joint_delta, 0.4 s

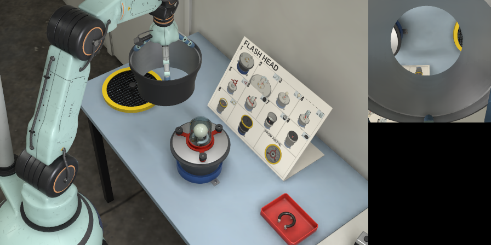R joints -22 14 89 -2 68 -38, 454 184 336, 2 2 -100, 49 87 3, 142, tips 0 -105 130, 88 49 138, -88 49 137. Torso joints 271. Base. Camera -181 -851 1408, 37 55 -75, 83 -56 0

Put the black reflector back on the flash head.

R619455516520533380500t500478477i516514475m484512475 B500500500
